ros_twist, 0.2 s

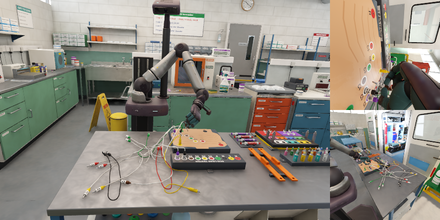R 375 250 92, 15 -72 -67, 98 18 2, 0, tips 18 35 106, 19 56 108, 7 45 63, -10 43 56, -22 41 51. Base. Camera 1384 43 506, -95 8 -30, 7 100 5

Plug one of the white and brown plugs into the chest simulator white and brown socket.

twist: {linear: {x: -0.002, y: 0.000, z: -0.006}, angular: {x: 0.00, y: 0.00, z: 0.00}}
gripper: {position: 0.000}
thumb: {thumb_x: 0.000, thumb_y: 0.000, thumb_z: 0.000}
index: {index_x: 0.000, index_y: 0.000, index_z: 0.000}
middle: {middle_x: 0.000, middle_y: 0.000, middle_z: 0.000}
ring: {ring_x: 0.000, ring_y: 0.000, ring_z: 0.000}
little: {little_x: 0.000, little_y: 0.000, little_z: 0.000}
cmd_vel: {linear: {x: 0.000, y: 0.000}, angular: {z: 0.00}}
